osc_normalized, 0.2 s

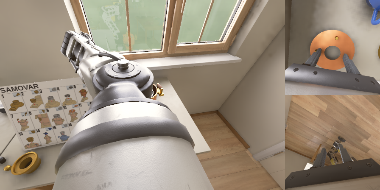R 320 -319 364, 0 0 -100, -73 -68 0, 42. L 30 687 27, 0 0 -100, 13 -99 0, 70. Base. Head 80 43. Camera 55 81 528, 13 72 -69, 98 -18 0

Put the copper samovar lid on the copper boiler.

[0.000, 0.000, 0.000, 0.000, 0.000, 0.000, 0.24, 0.001, 0.000, -0.013, 0.000, 0.000, 0.000, -0.27, 0.000, 0.000, 0.000, 0.000, 0.000]
